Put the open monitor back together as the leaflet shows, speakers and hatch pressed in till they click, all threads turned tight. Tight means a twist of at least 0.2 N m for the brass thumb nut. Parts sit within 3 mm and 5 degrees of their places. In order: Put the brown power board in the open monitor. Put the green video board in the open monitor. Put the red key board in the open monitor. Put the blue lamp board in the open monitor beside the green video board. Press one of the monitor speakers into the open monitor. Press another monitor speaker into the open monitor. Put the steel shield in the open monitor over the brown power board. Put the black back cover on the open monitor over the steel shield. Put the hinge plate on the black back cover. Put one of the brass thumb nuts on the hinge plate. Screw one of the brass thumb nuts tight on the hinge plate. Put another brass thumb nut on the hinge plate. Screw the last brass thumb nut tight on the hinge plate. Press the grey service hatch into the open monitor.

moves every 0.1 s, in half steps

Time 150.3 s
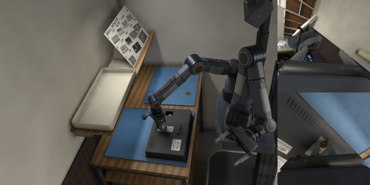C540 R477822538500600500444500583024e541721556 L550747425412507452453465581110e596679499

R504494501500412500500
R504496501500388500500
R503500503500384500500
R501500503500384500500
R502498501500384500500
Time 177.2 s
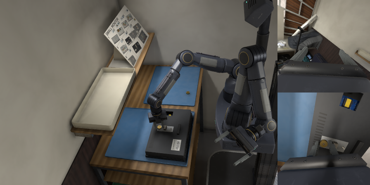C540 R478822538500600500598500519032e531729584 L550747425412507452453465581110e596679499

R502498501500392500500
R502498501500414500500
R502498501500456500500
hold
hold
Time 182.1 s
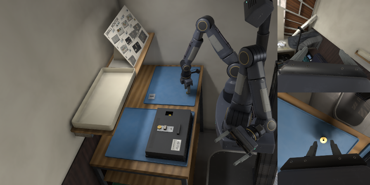C540 R534832627500600500527500404044e569702629 L550746425412507452453465581110e596680500

R505540498
R506528500
R504514500
hold
hold
hold
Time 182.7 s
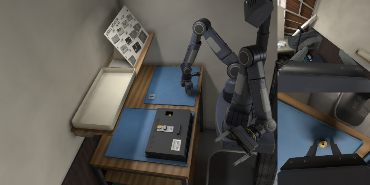C540 R535837627500600499526499403044e564706630 L550746425412507452453465581110e596680500

R502498501502500501460
R502498501502500501460
R501498498500500500460
R501498498500500500460
R500498500500500500471
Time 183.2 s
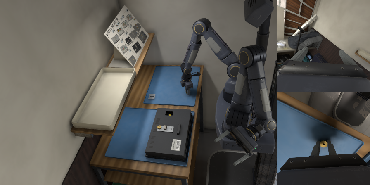C540 R535837627500600500526500403025e564706630 L550746426412507452453465581110e596680500

hold
R503496499
R503488499
R501478498
R500470500
R500468500
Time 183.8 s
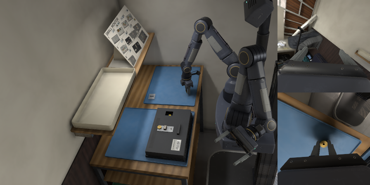C540 R534834627500600500526500403025e567703629 L550746425412507452453465581110e596680500

R503472499
R503482499
hold
hold
hold
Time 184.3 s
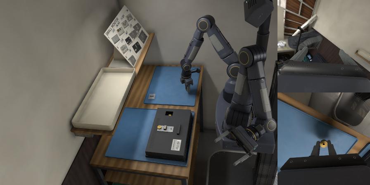C540 R535830627500600500526500403025e570701629 L550746425412507452453465581110e596680500

R494494483
R485490465
R476484444
R468480430
R461476415
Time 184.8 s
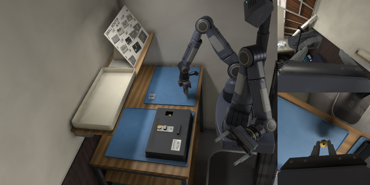C540 R529826615500600500526500403025e566699623 L550746425413507452453465581110e596680500

R457476405e473494458
R454474400
R455476404
R456476402
R454476400
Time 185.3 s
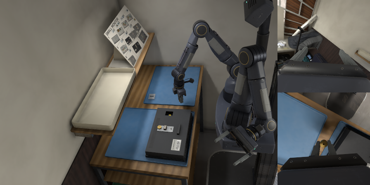C540 R517820590500600500526500403025e559698611 L550746425413507452453465581110e596679499

R456476400
R454478400
R454478400
R456480402
R456482402
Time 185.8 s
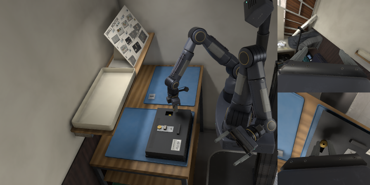C540 R505815564500600500526500403025e552700596 L550746425413507452453465581110e596679500

R454482400
R454484400
R455488404
R458494407
R466500421
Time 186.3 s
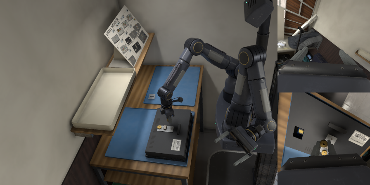C540 R493813539500600500526500403025e544707580 L550747425413507452453465581110e596679500

R474506437
R481512461
R491514479
R497512490
R501506498
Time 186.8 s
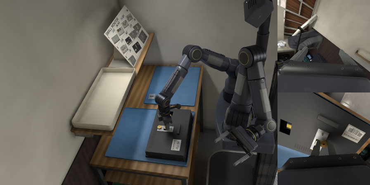C540 R490816531500600500526500403025e540713573 L550747425412507452453465581110e596679500

hold
hold
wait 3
R503498503
hold
R503498503
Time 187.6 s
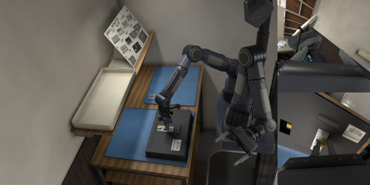C540 R490816531500600500526500403025e540714573 L550747425412507452453465581110e596679499

hold
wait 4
R516498504
R527500508
R531504509
R527510508
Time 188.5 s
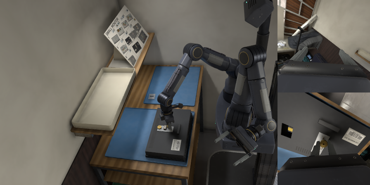C540 R494816533500600500526500403025e542711574 L550747425412507452453465581110e596679499

R518512504
R509510504
R504510501
R502510501
R502512501
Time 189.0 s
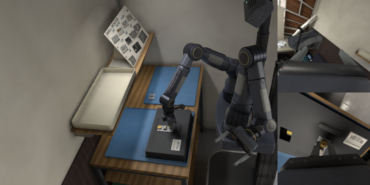C540 R496820533500600500526500403025e542712573 L550747425412507452453465581110e596679499

R502512501
hold
hold
R504500501
hold
R504500501500506500500
